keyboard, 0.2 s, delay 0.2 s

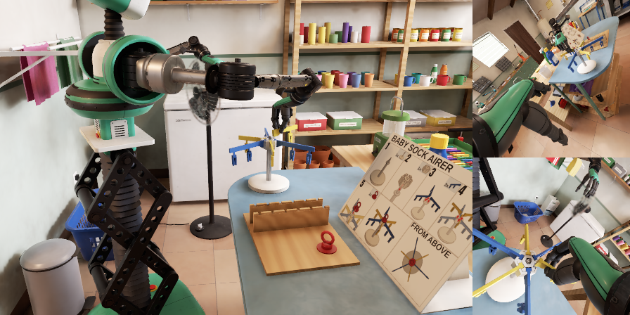R 151 376 1293, -7 100 6, -52 -9 85, 2, tips 15 38 124, 24 55 125, 7 55 125, -10 43 56, -22 41 51. L -87 280 1710, 19 97 -17, -75 26 61, 96, tips 15 12 123, 21 -106 124, 4 -106 125, -13 -107 122, -28 -104 102. Base. Camera 585, 0 35 94, 100 1 0

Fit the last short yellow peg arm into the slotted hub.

R> f4 x2
